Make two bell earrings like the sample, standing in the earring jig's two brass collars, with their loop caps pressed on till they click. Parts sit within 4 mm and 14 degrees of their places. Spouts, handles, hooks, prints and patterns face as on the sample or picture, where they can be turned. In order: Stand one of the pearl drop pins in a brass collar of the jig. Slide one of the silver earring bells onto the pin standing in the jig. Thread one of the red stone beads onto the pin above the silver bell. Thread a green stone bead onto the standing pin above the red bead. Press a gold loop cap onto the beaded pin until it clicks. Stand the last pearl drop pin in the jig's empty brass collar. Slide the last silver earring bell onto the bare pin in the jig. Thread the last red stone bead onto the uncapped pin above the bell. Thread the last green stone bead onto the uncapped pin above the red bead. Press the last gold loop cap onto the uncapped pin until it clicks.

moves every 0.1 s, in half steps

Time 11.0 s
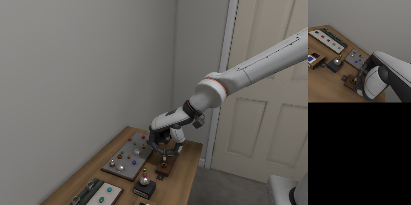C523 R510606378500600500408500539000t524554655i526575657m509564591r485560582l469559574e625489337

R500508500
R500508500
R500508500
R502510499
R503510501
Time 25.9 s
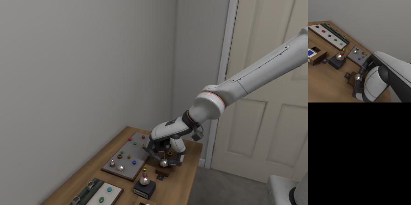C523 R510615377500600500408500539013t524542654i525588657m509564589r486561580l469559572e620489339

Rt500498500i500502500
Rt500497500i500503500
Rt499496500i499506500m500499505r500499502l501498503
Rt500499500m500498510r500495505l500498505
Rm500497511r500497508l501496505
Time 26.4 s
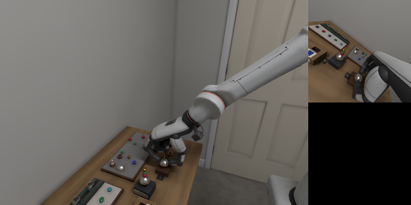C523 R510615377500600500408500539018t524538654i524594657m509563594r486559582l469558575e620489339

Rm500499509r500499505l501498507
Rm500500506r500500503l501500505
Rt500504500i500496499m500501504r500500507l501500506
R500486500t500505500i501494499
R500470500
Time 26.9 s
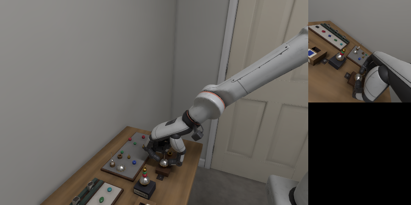C523 R510614377500600500408500539013t524542654i524591656m509562605r486557593l470555584e620489339

R501452502i501496500m500500501
R500442506
R494446519t500501500
R486458535t500498500
R477480558t500501499i500497499m500500498r500500498l500500498
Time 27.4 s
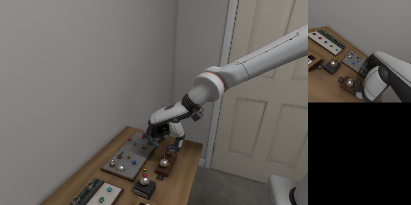C523 R509601381500600500408500539009t524544654i525588656m509562605r486557594l470555585e625489337

R470496578t500499500i499500500m500500501r499500500l500501500
R467508587t500504499i500497499m500500499r500500499l500500499
R466514590t500502501i500500501m500500501r500500501l500500501
R466518590t500502500i500498500r500501500l501500500
R466518590t500500501i500501501r500500501
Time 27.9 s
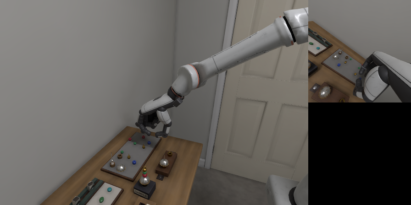C523 R499603404501600499408501538006t525546654i525586657m509561605r486557593l470556584e608491348

R464518591i500501500
R467516583
R473518570
R479518553
R490520530
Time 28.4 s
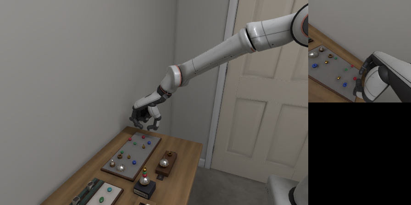C523 R490609425501600499408501538007t525546655i525587657m509562605r486557594l470556584e595498361

R497520510
R502514499
R502504499
hold
hold
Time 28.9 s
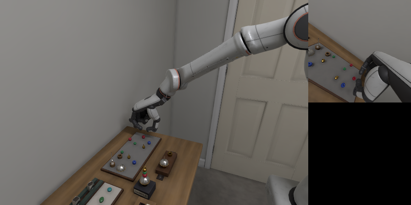C523 R490612427500600500408500539007t525546655i525587657m509562605r486557594l470556584e594499362

R497510497
R492522497
R495532498
R497530499
R499524498
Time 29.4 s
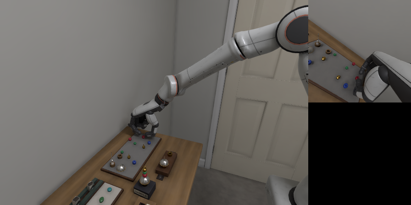C523 R488619427500600500408500539007t525546655i525587657m509562605r486557594l470556584e591501364

R501514497
R502506499
R502502499
hold
Rt500503500i500497500
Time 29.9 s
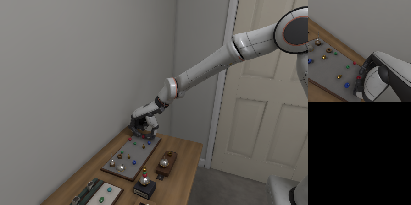C523 R488621427500600500408500539007t525546655i525587657m509562605r486557594l470556584e590501365

Rt500505500i500495500
Rt500505500i500495500
Ri501495500
Rt500503500i501495500
Rt500503500i501495500
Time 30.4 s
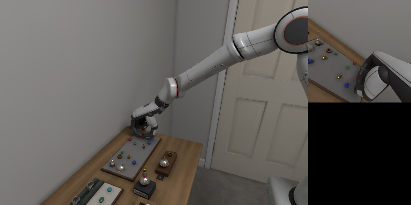C523 R488621427500600500408500539000t525551655i526581658m509562605r486557594l470556584e590501365

Rt500500499i500498499
Rt500502497i500497497m500500497r500501497l500500498
Rm500499495r500500496l500500496
Rt500505498i500496498r500500496
Ri501496499m500500495r500500496l501501496
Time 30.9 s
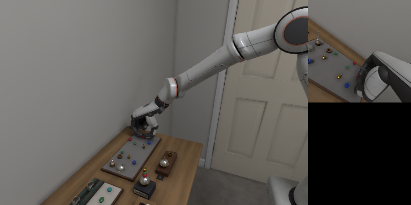C523 R488621427500600500408500539000t524551654i526580656m509561600r486557590l470556581e590501365

Rm500500495r500500496l501501496
Rt501505498m500500496r500501496
R502498499m500500496r500501496l500501497
R503490497m500500496r499501496l500501497
R504480494
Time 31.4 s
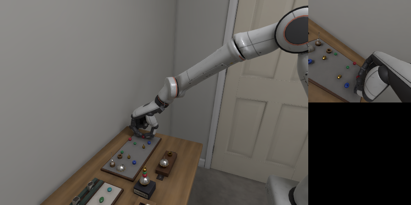C523 R488619426500600500408500539000t525551654i526580657m509561593r486558583l470558575e590501364

R509468479m500501497r499501497l500501497
R517460461
R527460442m500502498r500502498l500501498
R535464424
R538468415
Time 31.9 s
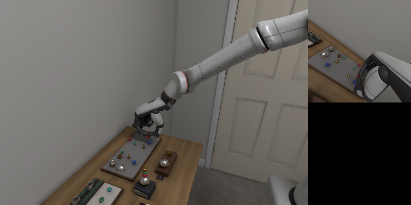C523 R495610412499600500408499539000t525551654i526580657m509563590r486560580l469559572e600495355

R539468412m500501499r500502499
R539470412
R540468410
R539468412
R538472419
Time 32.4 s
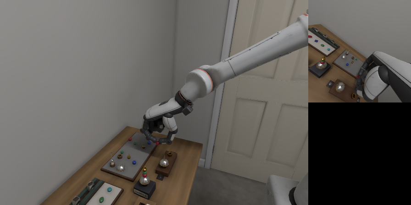C523 R505602388499600501408499539000t525551654i526580657m509564589r486561580l469559572e618489340

R530480433
R524488446
R516498464
R508506482
R502506493
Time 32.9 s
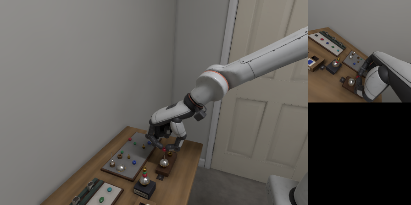C523 R510600377500600500408500539000t525551654i526580657m509564589r486561580l469559572e628489335

hold
hold
hold
R503502501
R503504501
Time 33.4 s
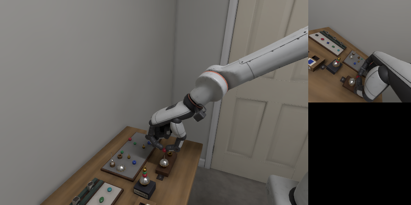C523 R510601377500600500408500539000t525551654i526580657m509564589r486561580l469559572e628489335

R503504501
R501506502
R501506502
R502506499
R502504499
